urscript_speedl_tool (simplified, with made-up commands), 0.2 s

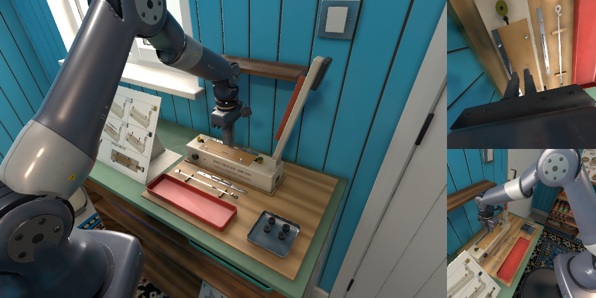R -9 472 697, 0 100 1, -55 1 -83, 13. Base. Camera 600, -3 59 81, 100 6 0

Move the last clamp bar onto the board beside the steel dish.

speedl(in_tool([-0.020, -0.103, 0.025, 0.14, -0.01, 0.00]), a=5)
rq_move(225)
set_base([0.000, 0.000, 0.00])
